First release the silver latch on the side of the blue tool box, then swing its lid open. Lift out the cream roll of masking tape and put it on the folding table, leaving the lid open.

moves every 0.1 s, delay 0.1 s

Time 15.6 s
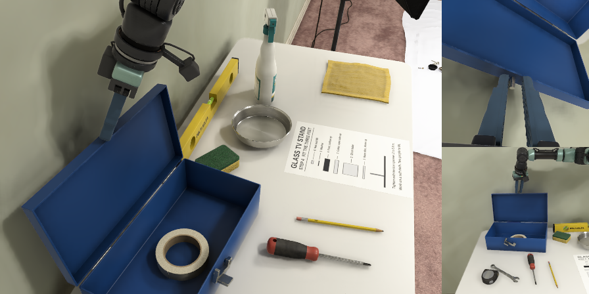C542 R452604377457590497500496400024e506552450

hold
hold
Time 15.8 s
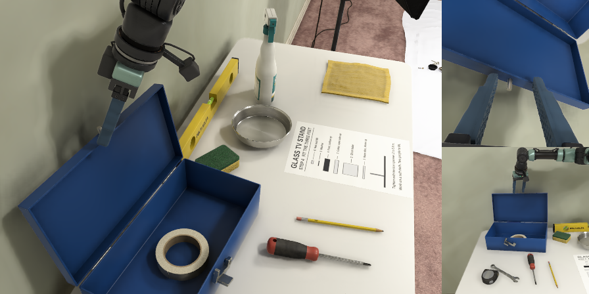C542 R452604377457590497500496400046e506552450

hold
hold
R508499496500501500500
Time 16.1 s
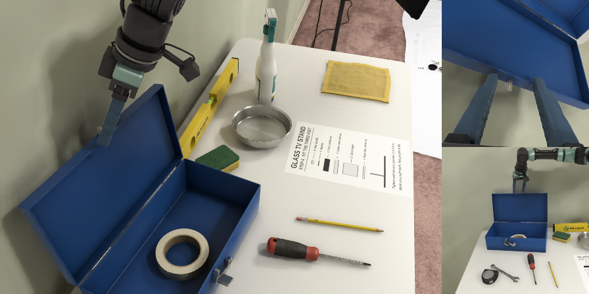C542 R452604377457590497500496400046e506552450

R517498492
R524499487500502500500
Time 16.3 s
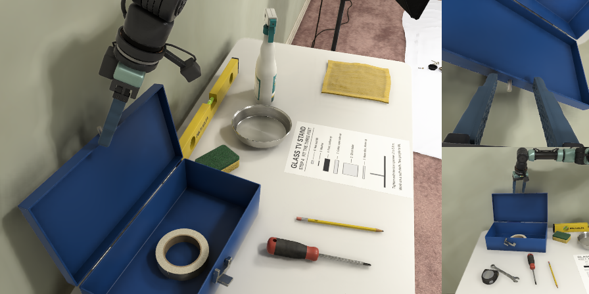C542 R453604377457590497499496400046e506552450

R528503485500504500500
R526516483501505500500e500505483
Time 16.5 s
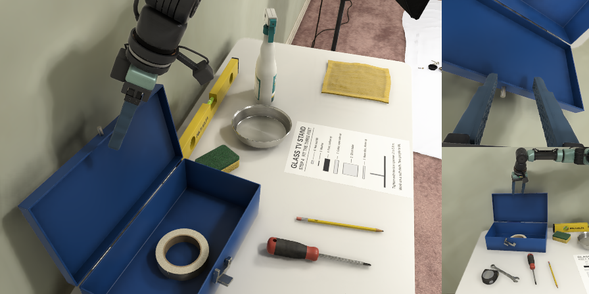C542 R459604374457590497498496400046e506552448

R521529482501505500500
R517537482501505499500
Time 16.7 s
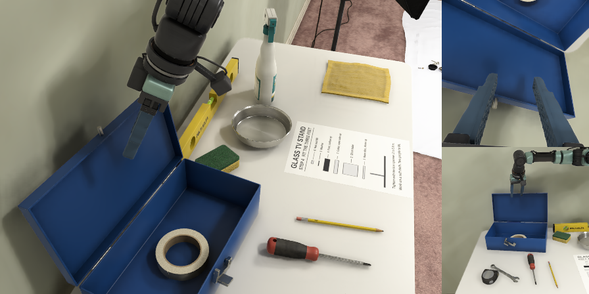C542 R465606370456590500494497400046e506553445

R515541483501506499500
R514542483501506500500e506518476
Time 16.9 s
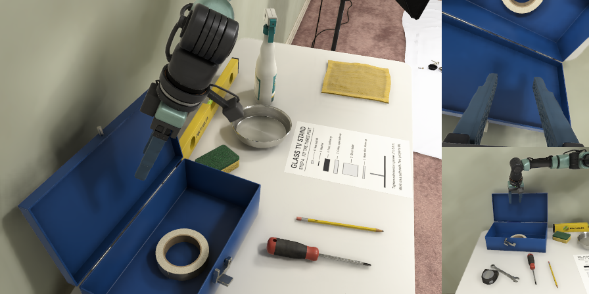C542 R468615366457590502490498400046e506557440

R514542483501506501500
R514542483500506500500
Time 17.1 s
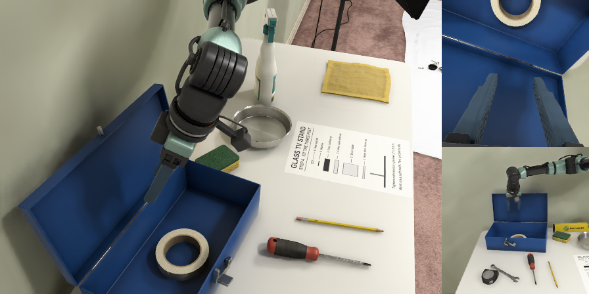C542 R472624363457590505486499401046e508562434

R514542484500506500500
R513540484500505500500
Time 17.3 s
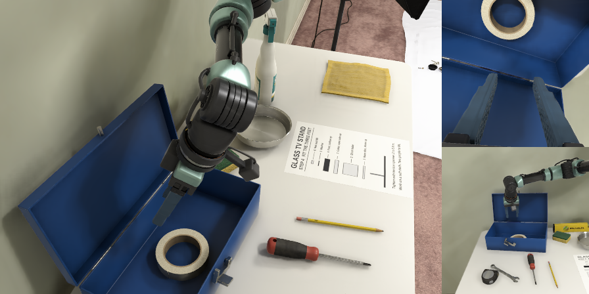C542 R475634359457590508481499402046e510567429

R512537485501505500500e514514475
R510528489501504500500e512510479
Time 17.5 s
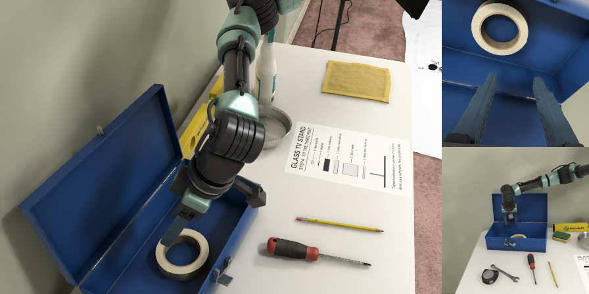C542 R478643355458590510477499403046e514571423

R506518492500502500500e509508487
R503509496499501500500e504503495
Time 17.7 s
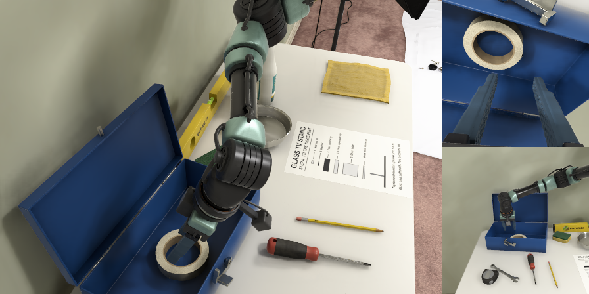C542 R480650353458590512473501404046e516574418

hold
hold
